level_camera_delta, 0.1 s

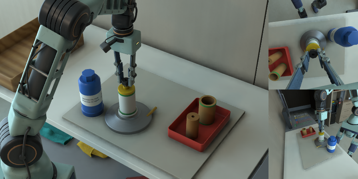R -64 922 1189, -1 100 0, -88 0 47, 29. Base. Camera 1116, -2 63 77, 100 4 0

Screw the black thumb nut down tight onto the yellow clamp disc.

R500503500500500500471 B500500500
